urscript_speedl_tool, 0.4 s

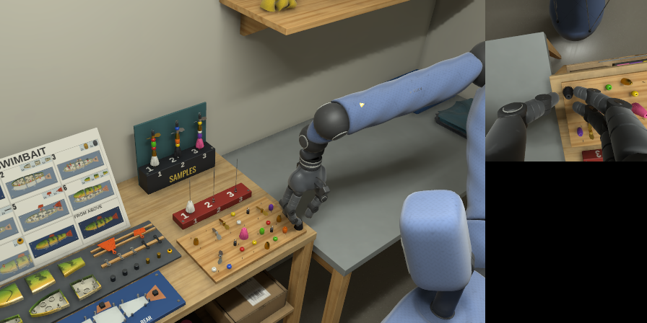R 221 992 1115, 0 100 0, -89 0 -45, 24, tips 0 -24 177, 15 22 178, -15 23 178. Base. Camera 1937, 3 59 81, 100 -5 0

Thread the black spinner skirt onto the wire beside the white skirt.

speedl(in_tool([0.000, 0.000, 0.006, 0.00, 0.00, 0.00]), a=5)
rq_move(215)
set_thumb([0.000, 0.000, 0.000])
set_index([0.000, 0.000, 0.000])
set_middle([0.000, 0.000, 0.000])
set_base([0.000, 0.000, 0.000])
